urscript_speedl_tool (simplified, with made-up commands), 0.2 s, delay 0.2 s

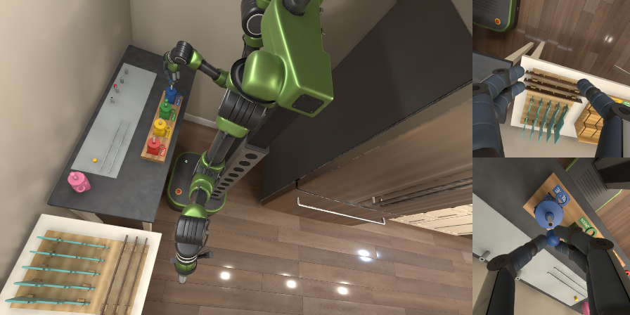R -32 966 881, 4 100 -4, 70 -6 -71, 7, tips 0 -13 145, 12 11 147, -12 12 146. L 98 861 10, 0 100 0, 9 0 -100, 70, tips 0 44 146, 12 -43 147, -12 -43 147. Base. Camera 2012, 30 85 43, 94 -33 0

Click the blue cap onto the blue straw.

right: speedl(in_tool([0.007, -0.003, 0.045, 0.00, 0.00, 0.00]), a=5)
right: rq_move(255)
right: set_thumb([0.000, 0.000, 0.000])
right: set_index([0.000, 0.000, 0.000])
right: set_middle([0.000, 0.000, 0.000])
left: speedl(in_tool([0.000, 0.000, 0.000, 0.00, 0.00, 0.00]), a=5)
left: rq_move(113)
left: set_thumb([0.000, 0.000, 0.000])
left: set_index([0.000, 0.000, 0.000])
left: set_middle([0.000, 0.000, 0.000])
set_base([0.000, 0.000, 0.00])
